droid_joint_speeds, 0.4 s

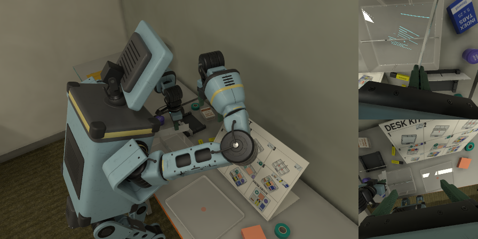R joints 136 40 -72 106 -61 115 -104, 391 -185 380, 0 0 -100, 0 -100 0, 110. L joints 126 25 -103 121 -83 78 78, 365 62 125, 0 0 -100, 29 96 0, 1. Torso joints 443. Base. Camera -100 -811 1012, 37 67 -65, 85 -53 -6

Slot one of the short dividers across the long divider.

[0.00, 0.00, 0.00, 0.00, 0.00, 0.00, 0.00, 0.00, 0.06, -0.11, -0.04, 0.15, 0.01, -0.09, 0.83, 1.00, -0.001, 0.000, 0.000, 0.000]
